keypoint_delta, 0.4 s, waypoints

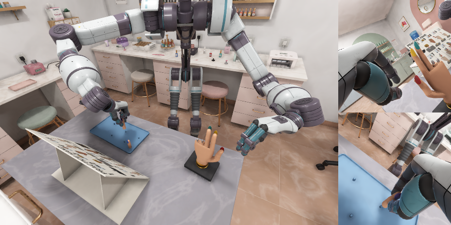R -284 557 639, 1 100 -1, 38 0 92, 2, tips 21 42 153, 24 74 155, 9 55 80. L 239 452 349, -61 74 -28, 67 67 31, 10, tips 22 -43 153, 30 -73 155, 6 -73 155. Base. Camera 646, -3 62 78, 100 6 0

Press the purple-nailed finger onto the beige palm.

R507481495510501501509501491t501510498i501491497m500501499 L500500500503503501497497498t500501500i500500500m500500500 B500500500
